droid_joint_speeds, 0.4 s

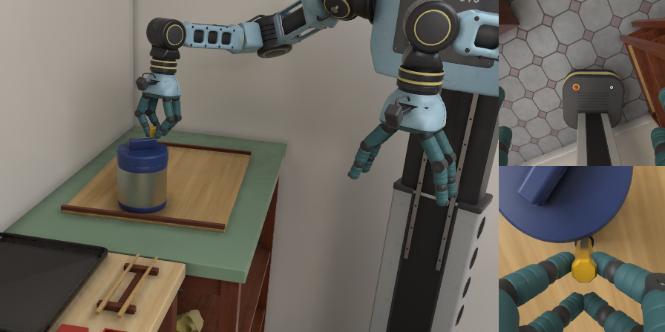R joints -37 52 43 103 65 -89 67, 317 -549 1017, 13 3 -99, 19 -98 -1, 8, tips 19 -12 130, 19 12 131, -19 7 130, -19 -4 130. L joints 84 30 -83 96 -95 95 -24, 472 84 1132, 0 0 -100, 0 -100 0, 112, tips 19 66 131, 19 -66 131, -19 -66 131, -19 66 131. Torso joints 865. Base. Camera 1236 332 1435, -77 -52 -36, -58 81 7

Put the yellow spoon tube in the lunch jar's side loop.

[0.00, 0.01, 0.01, 0.00, 0.01, -0.01, 0.00, 0.87, 0.000, -0.030, 0.007, 0.000, 0.044, 0.015, 0.000, 0.045, 0.017, 0.000, -0.043, 0.017, 0.00, 0.00, 0.00, 0.00, 0.00, 0.00, 0.00, 0.00, 0.000, 0.000, 0.000, 0.000, 0.000, 0.000, 0.000, 0.000, 0.000, 0.000, 0.000, 0.000, 0.000, 0.000, 0.000, 0.000]
